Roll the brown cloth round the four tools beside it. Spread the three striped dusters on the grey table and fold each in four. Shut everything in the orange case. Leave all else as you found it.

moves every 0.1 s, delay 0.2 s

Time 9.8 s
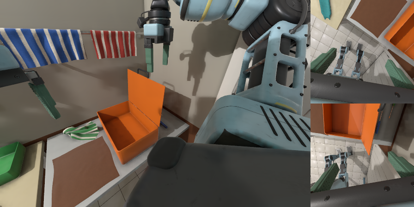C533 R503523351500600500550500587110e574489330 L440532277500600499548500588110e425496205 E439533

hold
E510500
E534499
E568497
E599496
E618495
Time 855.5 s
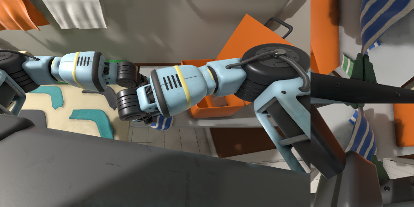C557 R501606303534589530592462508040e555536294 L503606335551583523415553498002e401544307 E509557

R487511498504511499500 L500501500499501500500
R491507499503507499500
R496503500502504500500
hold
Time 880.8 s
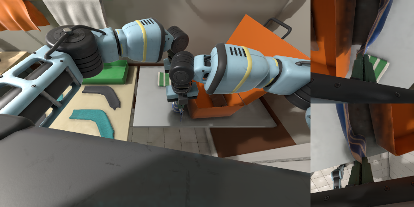C557 R529601311519598498598481502003e591538289 L528600355522597509402522499002e449536314 E509557

R487508500498500494500 L486508501500500491500
R485510500498500494500 L485511500500500491500
R483512499499501494500 L483513500500500491500
R483513499499501495500 L482514500500500490500e468512498
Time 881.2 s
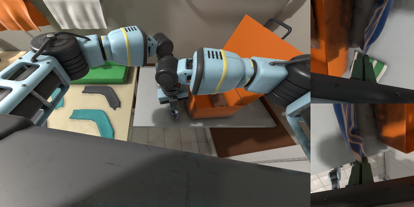C557 R523605311528596495596472502003e580540292 L522604355535593509406535498002e435540315 E509557

R483514499498500495500e472506504 L482514500500500490500
R482514499498500494500e470506503 L481516500500500491500
R482513500499501494500e469507502 L482514500500500491500
R483514499499501495500 L482515500500500490500
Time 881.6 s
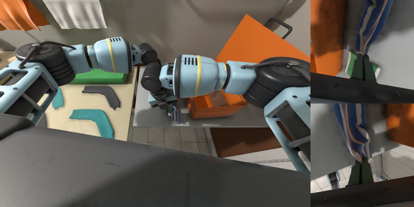C557 R516611311536593493593464502003e567543294 L514610355547588509412548499002e422546313 E509557

R484513499499500496500 L483514500500500490500
R484513499500500496500 L483515500500500490500
R484512500500500497500 L484514500500500490500
R485512499500500497500 L484514500500500489500
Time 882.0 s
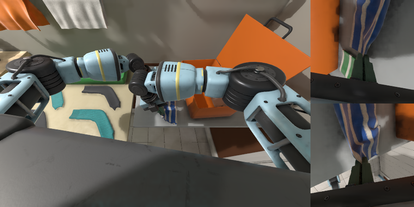C557 R509616311543590491590457502003e556547294 L506616354559580509420560499002e411553309 E509557

R486512499500500497500 L485514500500500490500
R487510499501500498500 L487512500500500491500
R489508500501499499500 L489509500500500493500
R492506500501499499500 L491507500500500495500
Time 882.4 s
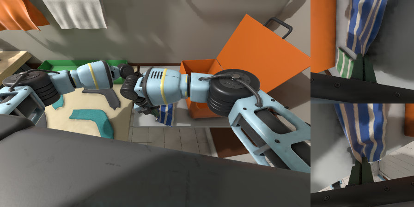C557 R502621310546588491589454502003e547550292 L500621354570570509429571499002e403562304 E509557

R494505500 L493506500501500496500
R496504500501500500500 L495505500500500497500
L496502500500500498500
R499501500
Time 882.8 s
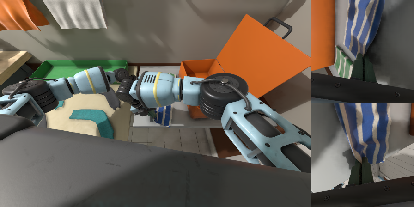C557 R500624311547588493588453502003e543552291 L497624354575566509434575499002e400566301 E509557

hold
hold
hold
R500499500500500500510
R500499499500500500506 L500500500500500499510
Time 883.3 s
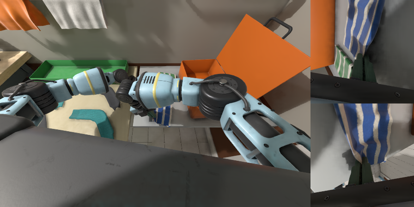C557 R499624311547588493588453502003e543552291 L496624354575565509434576499002e400567300 E509557

L501499500500500499506
R500500500500500500503 L500499500
R500499500 L500498499
R499499500500500499503 L500498499500499500507
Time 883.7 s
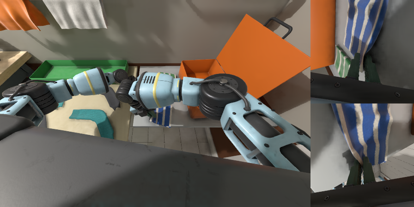C557 R499624310547588493588453502007e543552291 L496624354576565509435576499006e400567300 E509557

R498499500501500500500 L499498500
R496500499501499502500 L497498500
R495500500501499503500 L494498500e496495500
R492499500502499504500 L492499500500500501500
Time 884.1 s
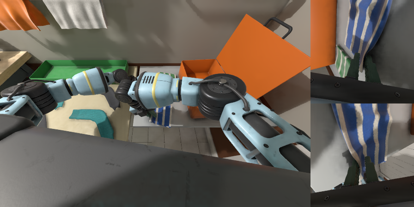C557 R499623310547588494588453501015e543552291 L496623354576565510435576498013e399566300 E509557

R491499500502499505500 L490498500500500503500
R491498500503499506500 L490497500500500504500
R490496500503499508500 L492495500500500507500
R490493500503499509506e511492503 L493493499499501510507
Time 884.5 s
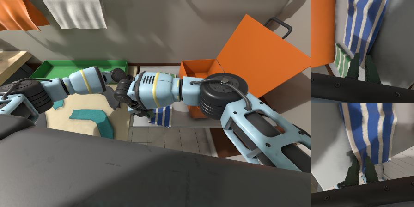C557 R495623310541591497591459502015e544551292 L492622354574567510433574498013e397563300 E509557

R494490501502499509500 L494490500498501513500
R498487501501499509510 L496489500498501515511
R503487502499497508500 L497490499496499514500
R507489503499493507500 L498491498494496513503
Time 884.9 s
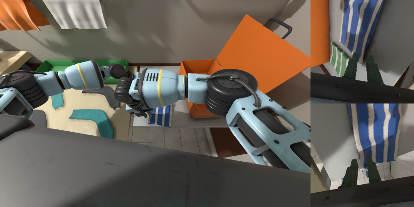C557 R492619310529596501596471502025e550548293 L489619354562578508422563498025e398555303 E509557

R511493506498489506500 L498494498493491510500
R515496508497486505504 L498497497491488508500
R517498509497484504500 L498499497490486507500
R517499509497483504500 L499498497490486507505e510489506
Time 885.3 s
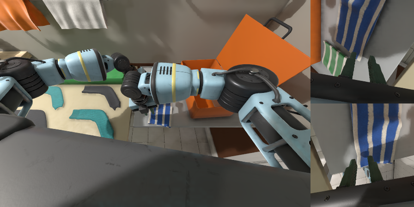C557 R495615312519598501597481514029e560547294 L488616353548588505414548485028e402549307 E509557

R517499509497483504500 L499498496490486507500
R518498508498484504504 L498498496491486507503
R518498508498484504500 L499498496490486506500
R517498508497483504500e520496498 L499498496490486506500
